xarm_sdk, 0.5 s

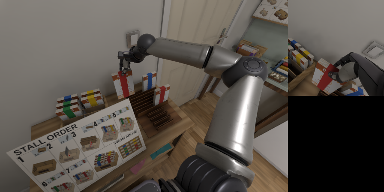R 568 -164 305, 2 39 -92, 100 -5 0, 6, tips 13 27 104, 13 54 105, 6 38 53, -8 36 46. Base. Head -29 49. Camera 119 -40 650, 58 -32 -75, -48 -88 0
arm.set_servo_cartesian([567.7, -164.4, 304.8, -179.9, -23.2, 87.0])
arm.set_gripper_position(68)
arm.move_thumb(12.8, 27.2, 104.3)
arm.move_index(12.6, 54.4, 105.1)
arm.move_middle(5.6, 38.0, 52.7)
arm.move_ring(-8.2, 35.9, 46.5)
base.move(0.0, 0.0, 0.0)
head.move(-28.6, 48.7)

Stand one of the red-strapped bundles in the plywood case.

arm.set_servo_cartesian([568.3, -29.6, 312.7, -179.9, -23.6, 83.1])
arm.set_gripper_position(0)
arm.move_thumb(14.1, 42.0, 99.1)
arm.move_index(14.8, 39.8, 100.2)
arm.move_middle(5.6, 37.3, 52.8)
arm.move_ring(-8.2, 35.9, 46.4)
base.move(0.0, 0.1, 0.0)
